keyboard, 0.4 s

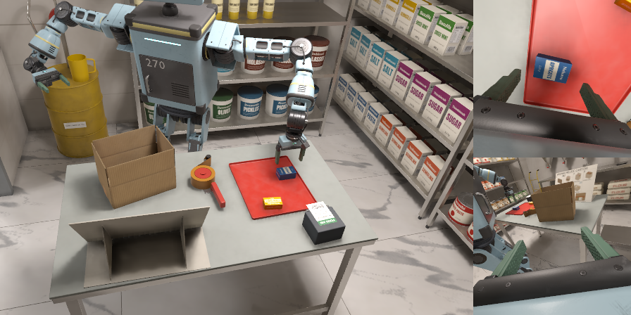R -801 892 1626, 75 17 -64, -65 -1 -76, 96. L 299 1020 1314, 0 100 -1, -96 0 -27, 103. Base. Camera 1124, 4 61 79, 100 -6 0

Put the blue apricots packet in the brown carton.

L> a2 f53 w2
